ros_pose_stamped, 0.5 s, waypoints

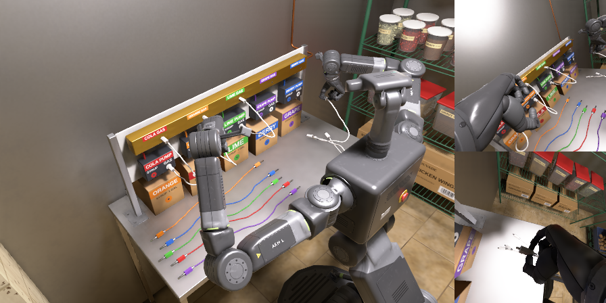R 436 -360 250, 23 29 -93, -30 -89 -35, 2, tips 18 34 106, 19 57 109, 6 45 62, -10 43 56, -22 42 51. L 333 312 457, 21 -43 -88, -78 46 -41, 18, tips 17 -24 106, 17 -70 107, 6 -43 74, -10 -41 66, -21 -39 59. Base. Camera -333 810 1103, 61 -46 -64, -64 -76 -6
right_pose: {position: {x: 0.4359, y: -0.3597, z: 0.2500}, orientation: {x: -0.967, y: 0.168, z: -0.089, w: 0.167}}
right_gripper: {position: 0.0022}
right_thumb: {thumb_x: 0.0177, thumb_y: 0.0337, thumb_z: 0.1061}
right_index: {index_x: 0.0193, index_y: 0.0569, index_z: 0.1087}
right_middle: {middle_x: 0.0065, middle_y: 0.0449, middle_z: 0.0624}
right_ring: {ring_x: -0.0104, ring_y: 0.0429, ring_z: 0.0558}
right_little: {little_x: -0.0219, little_y: 0.0420, little_z: 0.0509}
left_pose: {position: {x: 0.3329, y: 0.3117, z: 0.4573}, orientation: {x: 0.456, y: -0.855, z: 0.245, w: 0.008}}
left_gripper: {position: 0.0181}
left_thumb: {thumb_x: 0.0170, thumb_y: -0.0235, thumb_z: 0.1064}
left_index: {index_x: 0.0169, index_y: -0.0697, index_z: 0.1073}
left_middle: {middle_x: 0.0064, middle_y: -0.0435, middle_z: 0.0741}
left_ring: {ring_x: -0.0102, ring_y: -0.0406, ring_z: 0.0658}
left_little: {little_x: -0.0211, little_y: -0.0392, little_z: 0.0593}
base: {forward: 0.0000, left: 0.0000, turn_left: 0.000}

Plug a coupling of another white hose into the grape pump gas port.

right_pose: {position: {x: 0.4466, y: -0.2839, z: 0.2581}, orientation: {x: -0.910, y: 0.142, z: -0.062, w: 0.385}}
right_gripper: {position: 0.0000}
right_thumb: {thumb_x: 0.0191, thumb_y: 0.0483, thumb_z: 0.0981}
right_index: {index_x: 0.0216, index_y: 0.0407, index_z: 0.0983}
right_middle: {middle_x: 0.0065, middle_y: 0.0449, middle_z: 0.0628}
right_ring: {ring_x: -0.0103, ring_y: 0.0425, ring_z: 0.0560}
right_little: {little_x: -0.0213, little_y: 0.0413, little_z: 0.0511}
left_pose: {position: {x: 0.3333, y: 0.3113, z: 0.4573}, orientation: {x: 0.456, y: -0.856, z: 0.244, w: 0.008}}
left_gripper: {position: 0.0185}
left_thumb: {thumb_x: 0.0162, thumb_y: -0.0236, thumb_z: 0.1066}
left_index: {index_x: 0.0170, index_y: -0.0703, index_z: 0.1080}
left_middle: {middle_x: 0.0064, middle_y: -0.0436, middle_z: 0.0737}
left_ring: {ring_x: -0.0102, ring_y: -0.0406, ring_z: 0.0657}
left_little: {little_x: -0.0211, little_y: -0.0393, little_z: 0.0588}
